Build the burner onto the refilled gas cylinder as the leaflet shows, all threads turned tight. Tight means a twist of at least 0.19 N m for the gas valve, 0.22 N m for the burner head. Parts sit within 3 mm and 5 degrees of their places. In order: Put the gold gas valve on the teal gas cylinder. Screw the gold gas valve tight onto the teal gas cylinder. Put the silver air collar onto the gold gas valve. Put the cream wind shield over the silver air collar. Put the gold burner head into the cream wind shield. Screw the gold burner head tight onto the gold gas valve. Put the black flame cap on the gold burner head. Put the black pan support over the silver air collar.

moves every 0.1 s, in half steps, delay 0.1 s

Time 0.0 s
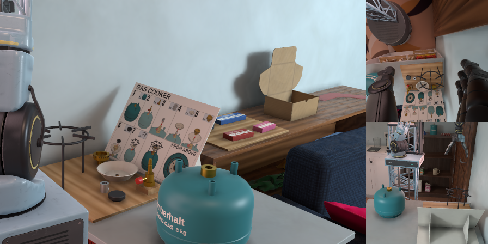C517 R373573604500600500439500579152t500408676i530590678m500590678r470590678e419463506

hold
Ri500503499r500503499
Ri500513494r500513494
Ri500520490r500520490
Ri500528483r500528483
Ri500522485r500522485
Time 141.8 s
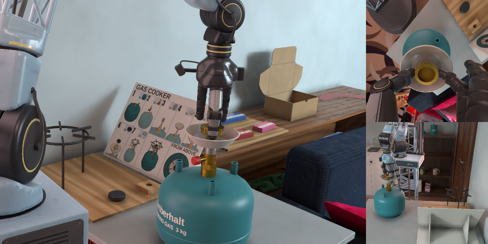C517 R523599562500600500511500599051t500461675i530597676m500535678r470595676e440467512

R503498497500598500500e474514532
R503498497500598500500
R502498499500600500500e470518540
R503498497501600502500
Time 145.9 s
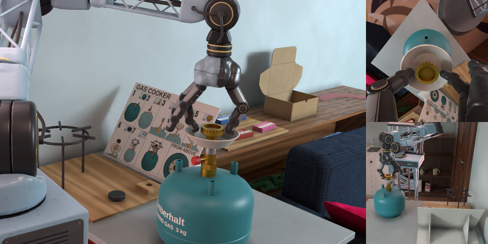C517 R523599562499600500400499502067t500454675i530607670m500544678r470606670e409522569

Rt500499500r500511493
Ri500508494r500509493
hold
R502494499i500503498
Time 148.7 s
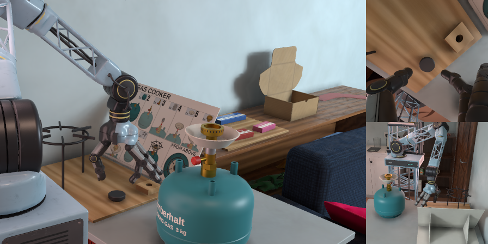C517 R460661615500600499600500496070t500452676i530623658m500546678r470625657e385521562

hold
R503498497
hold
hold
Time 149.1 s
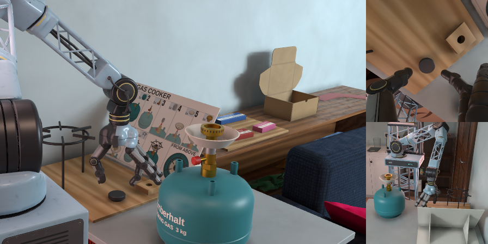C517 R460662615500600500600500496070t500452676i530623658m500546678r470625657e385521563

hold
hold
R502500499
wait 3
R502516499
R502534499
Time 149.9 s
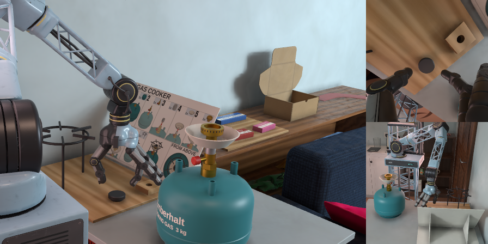C517 R460662615500600500600500496070t500452676i530623658m500546678r470625657e386521563

R500544500
R497540500501500502500e504526515
R499530498
R502522499
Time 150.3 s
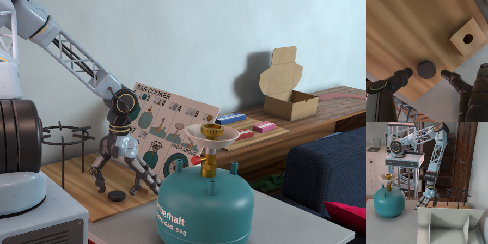C517 R460670615500600500600500496070t500452676i530623658m500546678r470625657e387526566

R502514499
R500510500
hold
hold
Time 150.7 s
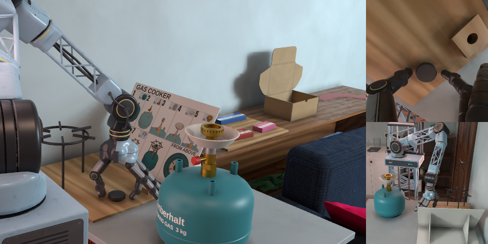C517 R460674615500600500600500496070t500452676i530623658m500546678r470625657e388528567

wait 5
Rt500503500m500496500
Rt500505500m500495500
Rm500495500
Rt500505500m500495500
Rt500505500m500495500
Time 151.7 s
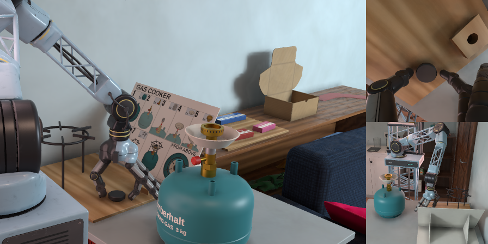C517 R460673615500600500600500496062t500456676i530623658m500541678r470625657e388528567

Rt500505500m500495500
Rt500505500m500495500
Rt500505500m500494500
Rt500505500m500494500
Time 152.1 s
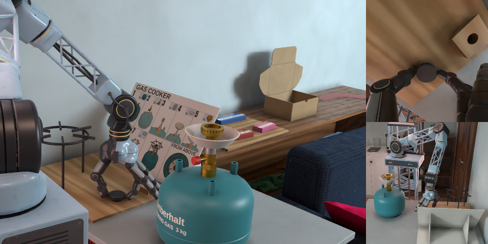C517 R460673615500600500600500496052t500461676i530623658m500536678r470625657e388528567

Rt500501500m500498499
Rt500504499i500500499m500493498r500498502
R499500498t500508498i500496503m500487496r500493506
Rt500510498i500492506m500484496
Ri500493506m500485496r500492506
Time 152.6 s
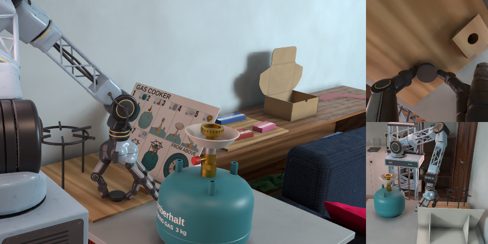C517 R460674615500600500600500496048t500462676i530617663m500533678r470621660e388528567

R500484500500498500500t500510498i500495504r500492506
R500460500500496500500i500497502r500492506
R503426497500490500500r500492505e491456474
R506402495500480500500r500492505e494438464
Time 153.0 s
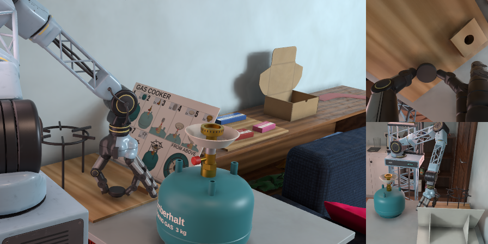C517 R460668615499600500600501498047t500463676i530610669m500533678r470612667e387525566

R511384491499472498500i500498501r500492505e500426456
R517378486499466498500i500497502r500492505e508420452
R526382478498462501500i500497502r500492504e516422450
R534386472498458501500i500497502e526422450
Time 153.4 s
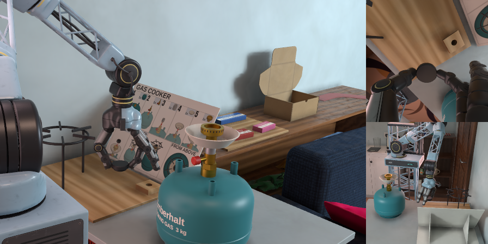C517 R463645613500600501598500519047t500463676i530607671m500533678r470602673e387511557

R542390466497456500500e532424448
R548394461499454498500i500499500r500496501e537424447
R557400453499452498500e544430446
R565408447498452501500e551434445
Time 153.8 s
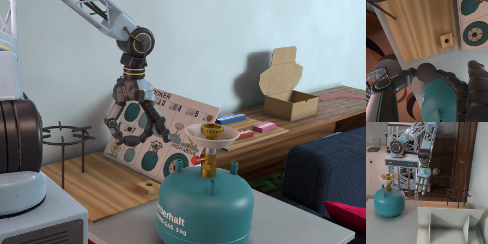C517 R471623606500600501587499549047t500463676i530604673m500533678r470596676e393494545

R571416442497452500500i500496502e555438447
R576422438497452500500e558442447
R577428437497452500500i500495502e559448449
R580434434497452500500e559454449
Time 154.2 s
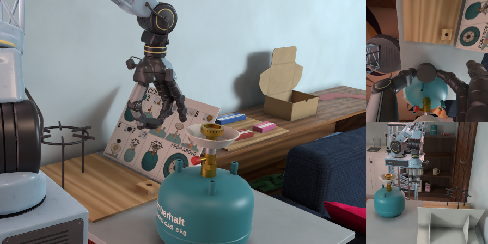C517 R486606594500600501565500576047t500463676i530601674m500533678r470594676e404480534

R582436433499452498500i500496501e558458447
R582438433500456500500i500496502e556462449
R582440430500458500500e554468453
R585444430497460500500
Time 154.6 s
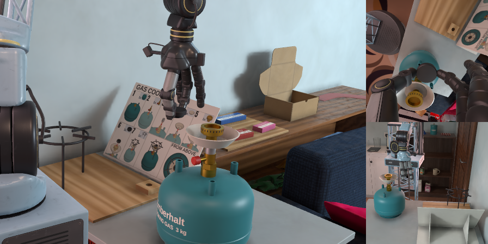C517 R503592580499600501537499593047t500463676i530596676m500533678r470594676e417471522

R584454432499464498500
R582468430499470498500
R570490440499476498500e538498490
R546516462499484498500e526508510
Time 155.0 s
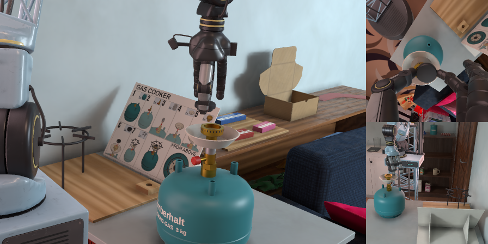C517 R520584566500600501512499599047t500463676i530595676m500533678r470594676e428466514

R523526484499490498500
R508516494
hold
hold
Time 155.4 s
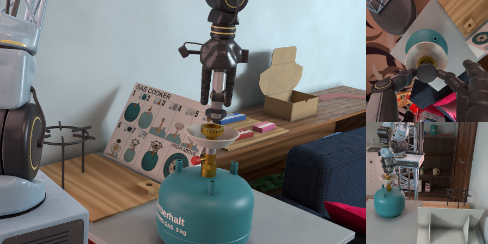C517 R525588562500600500506500600047t500463676i530595676m500533678r470594676e432467515

hold
R496508501497500503500
R491516502495500504500
R493522504
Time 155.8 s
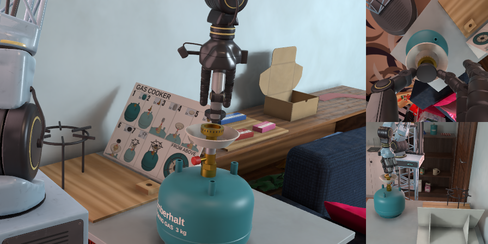C517 R524589562499600499506501600047t500463676i530595676m500533678r470594676e432468516

R496522501
R497518497
R499514498
R498510501
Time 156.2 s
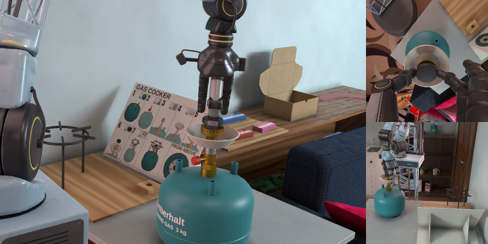C517 R523593562498600498506502600047t500463676i530595676m500533678r470594676e433469518

R500508500
R500508500
R500510500
hold
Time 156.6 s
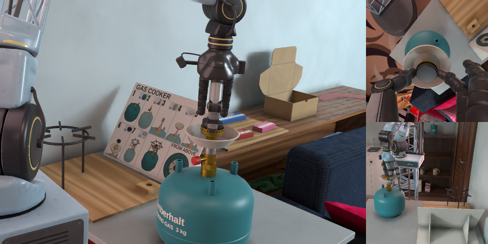C517 R523595562498600498506502600047t500463676i530595676m500533678r470594676e433469519

hold
hold
Rt500508498m500489498
Rt500503500m500496500
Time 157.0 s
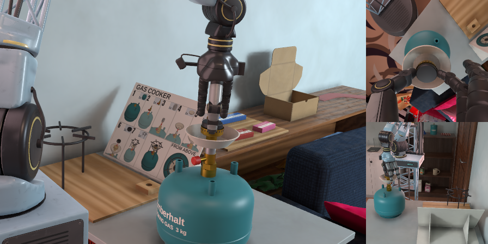C517 R523595562498600498506502600047t500463676i530595676m500533678r470594676e433470520

R500500500t500499500m500501500
R500496500
R500486500t500499500
R500474500t500499500m500500499
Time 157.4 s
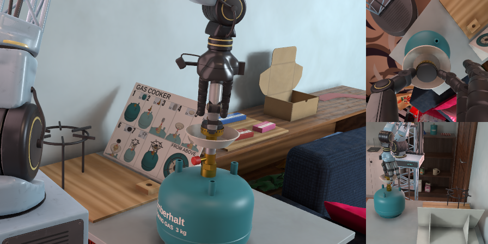C517 R523595562498600498506502600051t500461676i530595676m500535678r470594676e433470519

R500462500t500497500i500504498m500503500r500504498e490492488
R500456500t500493500i500512494m500508500r500512494
R499456498t500490500i500518490m500511501r500516491
R502462499t500488500i500518489m500512500r500520488
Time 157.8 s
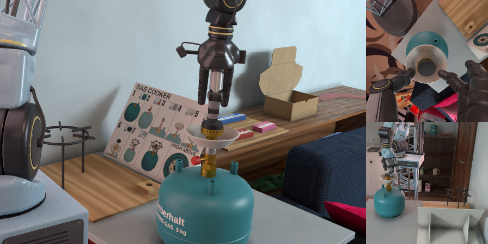C517 R523587563499600498506502600058t500458676i530602673m500539678r470601673e431468516

R502478499t500488500i500515489m500512500
Rt500488500i500512490m500512500r500510493
Rt500488500i500508493m500512500r500508494
Rt500487500i500505496m500512500r500507495
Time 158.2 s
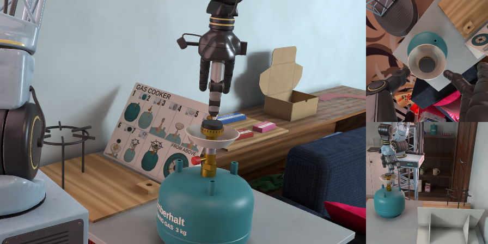C517 R523583562498600498506502600086t500444676i530620660m500554678r470618662e431466514

Rt500487500i500503498m500512500
Rt500487500m500511500
Rt500495500i500494505m500505500r500494505
Rt500496500i500494505m500503500
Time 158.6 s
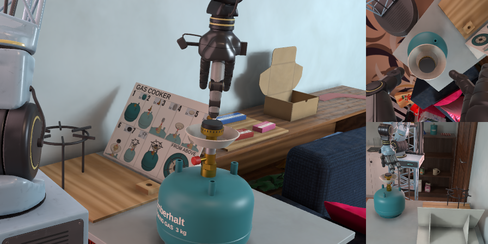C517 R523583562498600498506502600115t500430676i530625657m500568678r470624657e431466514

Rt500497500i500494505r500494505
Rt500498500i500494505r500494505
Rt500500499i500494505m500502500r500494505
Ri500494504r500494504
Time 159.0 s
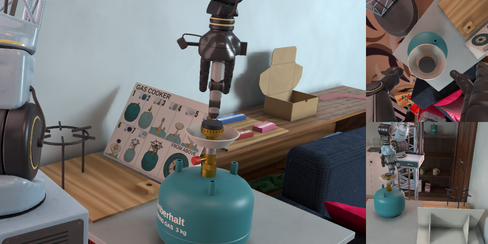C517 R523583562498600498506502600118t500428676i530617664m500569678r470617664e431466514

Rt500501500i500494504r500494504
Ri500494504m500502500r500494504
Ri500494504r500494504
Ri500494504r500494504
Ri500495503m500502500r500494504
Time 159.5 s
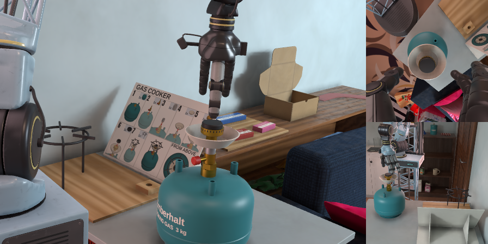C517 R523583562498600498506502600119t500429676i530608670m500571678r470608670e431466514

Ri500496502r500493504
Rr500493504
R488496510500498500500i500495502m500504501r500486507
R463492528500496500500i500495502r500486507
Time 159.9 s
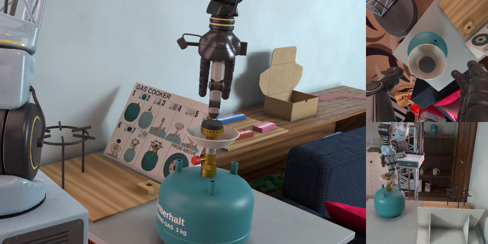C517 R523583562498600498506502600121t500429676i530603673m500573679r470600675e431466514

R437500549500490500500i500495502m500504500r500485506e469496497
R414516565500486500500t500501500m500505500r500485505e461502506
R404534576500482500500t500503499m500506499r500485505e460506512
R400540577500480500500m500505499r500485504e463508515
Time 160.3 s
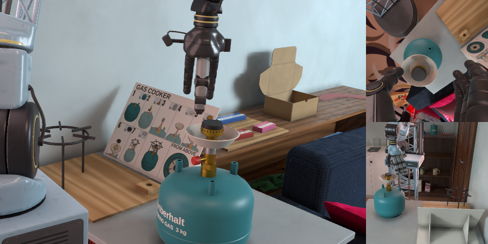C517 R511584571499600498500502600125t500430676i530597675m500578679r470583682e426466513

R402542575501478502500t500503499m500505499r500485504e465510521
R402546575503478500500m500504500r500485503e465514524
R402548576503476500500t500501500m500504500r500484502e466516525
R402548576503476500500t500499500m500504499r500484502e467520529
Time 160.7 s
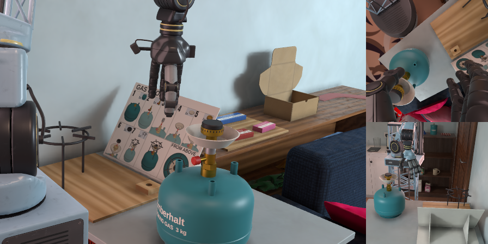C517 R491593587499600498485502599129t500433675i530597675m500585678r470565687e418468518

R403546574503476500500m500505499r500484501e467522532
R403548574503474500500m500505499r500484500
R402546573503474500500t500499500m500504499r500484500
R403546574503474500500t500498501m500505499r500484499e466530538
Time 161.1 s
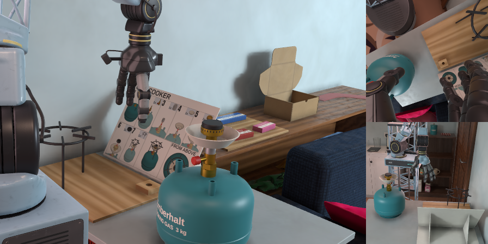C517 R470603602500600499467501594135t500432675i530597675m500591677r470546689e411473525

R403548574501476502500m500505498r500485498e462536542
R402548576501476502500r500485498e465538542
R403546574503476500500t500499500r500485497e466538541
R403546574503478500500t500499500r500485497e466540541
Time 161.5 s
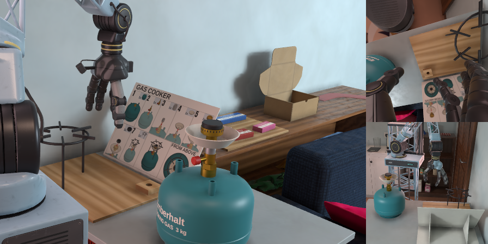C517 R450613618500600499451501587143t500430676i530597675m500596675r470527687e403481533

R403548574503480500500r500485496e465546542
R403548574503482500500r500485495e465550542
R412542567503486500500r500486495e468546537
R429534555503490500500r500486494e476540530
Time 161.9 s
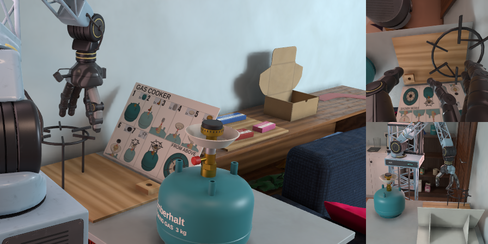C517 R430623633500600499438501579144t500429676i530597675m500597675r470509683e395491542

R455522537503492503500r500489495e485526520
R481508515r500492495e494510508
Rr500495496e500498500
R502498499r500496496
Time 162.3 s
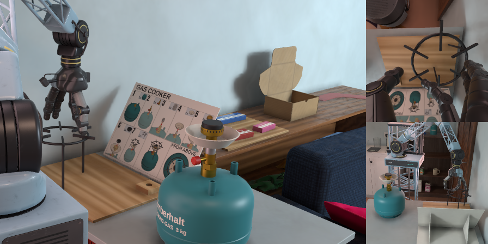C517 R419628641500600500434500575144t500429676i530597675m500597675r470494676e391497547

Rr500496496
Rr500496496
R502498499r500496496
Rr500496496
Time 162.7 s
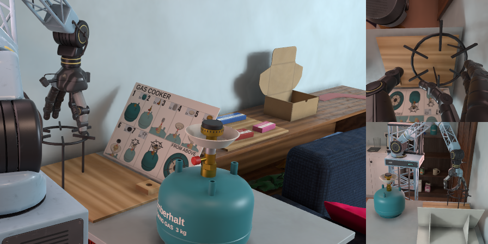C517 R419628641499600500434499575144t500429676i530597675m500597675r470489671e391497547

Rr500497496
Rr500497496
Rr500497496
Rr500497496
Rr500497496
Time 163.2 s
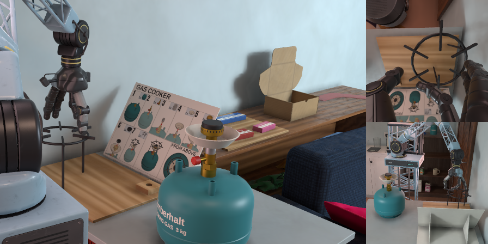C517 R419628641499600500434499575144t500429676i530597675m500597675r470483664e391497547

Rr500498496
Rr500498496
Rr500498496
Rr500498496
Rr500498496
Rr500498496
Rr500498496
Rr500498496
Rr500498496
Rr500499496
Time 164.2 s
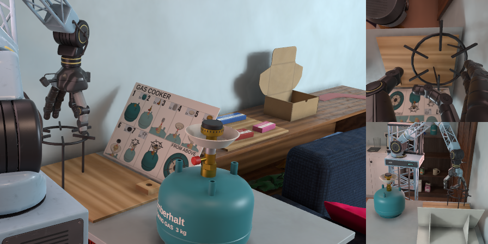C517 R419628641499600500434499575145t500429676i530597675m500597675r470477651e391497547

Rr500499496
Rr500499496
R500502500r500499496
R497516497499502498500r500499496
R496530495r500499496
R496538495r500499496
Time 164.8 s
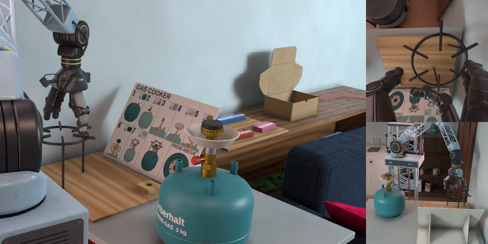C517 R419629641499600500434500576145t500429676i530597675m500597675r470475645e391497548

R500538497r500499496
R500538497r500499496
R500534500r500500496
R502526499t500499500r500500496
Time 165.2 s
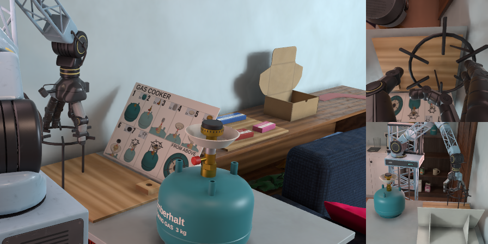C517 R418637640500600499435500576145t500429676i530597675m500597675r470474640e391501550

R502518499r500500496
R502510499r500500495
R500506500502500499500r500500495
Rr500500495
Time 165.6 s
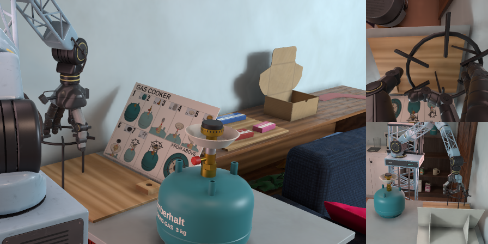C517 R419641640500600500435500576145t500429676i530597675m500597675r470474635e391502552

Ri500500501r500500495
Ri500499501r500500495
Ri500498502r500500495
Rt500517500i500499500m500493502r500500496
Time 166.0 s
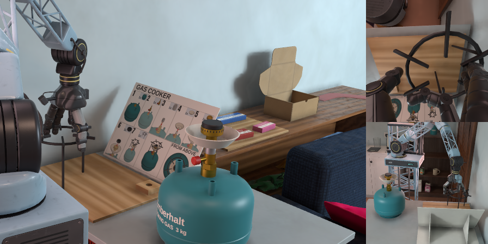C517 R419642640500600500435500576145t500428676i530598675m500597675r470474629e391502552

Rt500525501i500499500m500492503r500500496
Rt500525501i500501499m500485506r500501496
Rt500524499i500489505m500485505r500501496
Rt500524498i500485506m500485505r500501496
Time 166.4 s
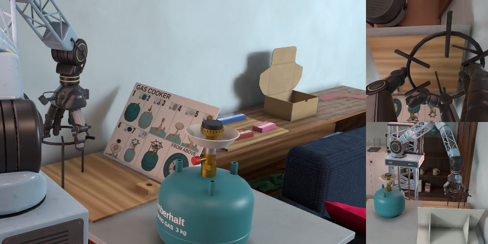C517 R419642640500600500435500576125t500443677i530598675m500591677r470474624e391502552

Rt500524497i500484507m500488504
Rt500525497m500490503
Ri500486506m499490503
Rm499489503
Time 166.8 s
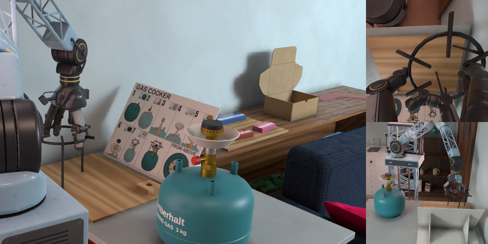C517 R419641640500600500435500576119t500447677i530599675m500589678r470475619e391502552

Rt500523497m499489504
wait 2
R506472495
R517444486500502500500e504468473
R540418467e514446457
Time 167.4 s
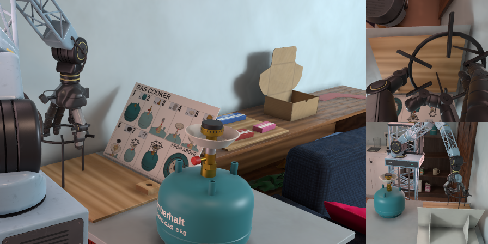C517 R419639640500600500435500576119t500448677i530599674m500590677r470475619e391502551

R565408450500504500500e529434448
R580410440e540430444
R586416435500504500500e541436443
R585420433501504502500e541440443
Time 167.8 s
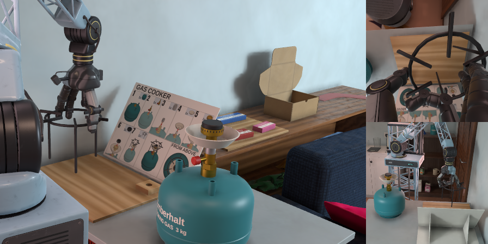C517 R432621630501600500436500577119t500448677i530599674m500590677r470475619e396489541

R588422431498506501500
R588422431498506501500
R589424432500506500500
R589424432500506500500e538456443
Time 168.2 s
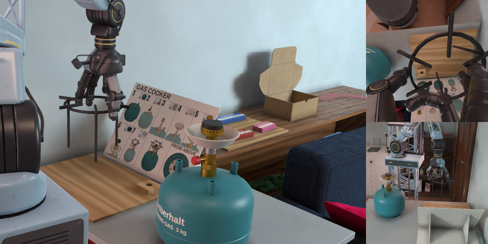C517 R450606616500600500439500579119t500448677i530599674m500590677r470475619e404477529

R589426429498506501500e535462445
R588426431498506501500e537464444
R589426432500506500500e538466443
R589424432500506500500e537470444
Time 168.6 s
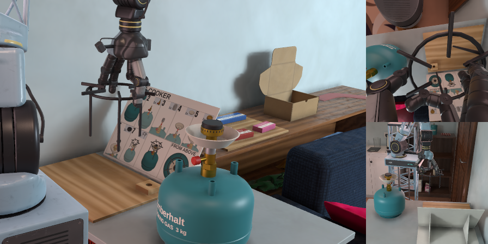C517 R468591602500600500443500582119t500448677i530599674m500590677r470475619e412469517

R589424432500506500500e535474445
R589424432499506498500
R588424431500506500500
R588424431500506500500
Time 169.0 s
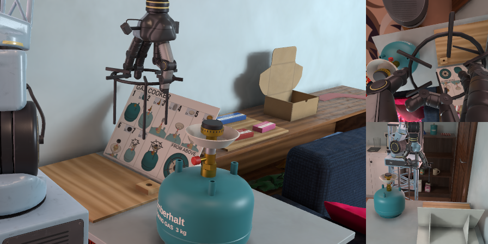C517 R486576588500600500446500584119t500448677i530599674m500590677r470475619e420463505

R589426432498506501500
R589426432498506501500e524490470
R589426432500506500500e521492475
R591428431500506500500
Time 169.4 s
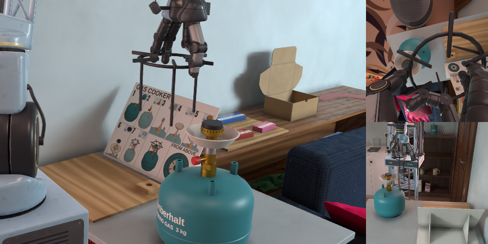C517 R502563576500600500449500586119t500448677i530599674m500590677r470475619e426459496

R594434428
R592448430500504500500
R586462432
R563492448499504498500
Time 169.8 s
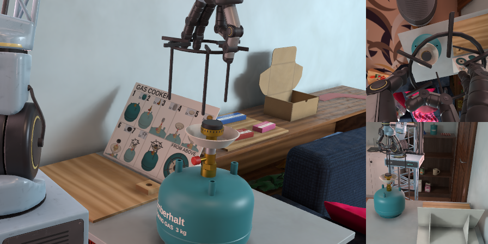C517 R524550560500600500452500588119t500448677i530599674m500590677r470475619e431458492

R540520467e511506522
R518522488
R505508496500500500500
hold
